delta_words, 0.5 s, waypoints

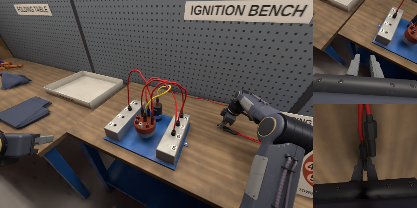R 389 567 540, -18 98 10, -51 0 -86, 8. L -346 322 251, 1 70 71, 100 0 -2, 23. Base. Camera 1433, 0 60 80, 100 0 0

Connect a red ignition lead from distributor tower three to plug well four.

R left 65 up 157 away 53 tipaway 24 ccw 15 tipleft 5 close 8 L right 0 B500500500
